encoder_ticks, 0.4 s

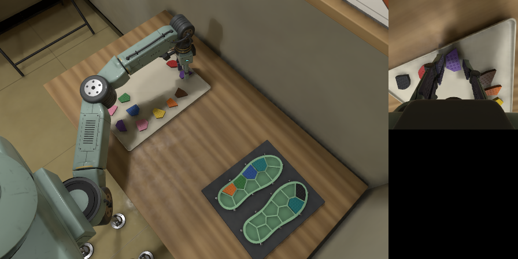R joints -55 99 86 61 -96 -98 16, 815 268 32, 0 0 -100, -37 -93 0, 42. Torso joints 569. Base. Camera 393 -278 962, 27 30 -91, 75 -66 0
1417,3173,3028,2743,957,937,2227,42,569,0,0,2048

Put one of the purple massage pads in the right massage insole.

1416,3169,3028,2746,960,940,2226,26,569,0,0,2048
